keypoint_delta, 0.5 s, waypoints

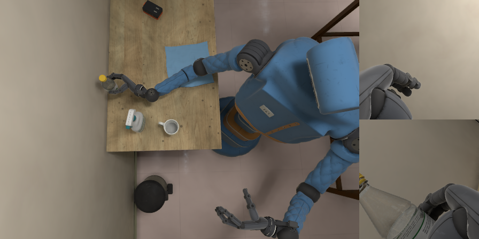R -340 1050 335, -96 5 -27, -27 -2 96, 48, tips 16 14 123, 26 78 124, 6 79 124, -16 80 121. L 206 801 -175, -53 20 83, 84 24 48, 96, tips 17 13 122, 29 -106 124, 6 -107 125, -18 -107 121. Camera 1206, 1 99 15, 100 -1 0

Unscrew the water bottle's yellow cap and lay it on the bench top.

R539383484500498507504490477t503523496i499487498m500492498r500496500 L477485535514560475518500525
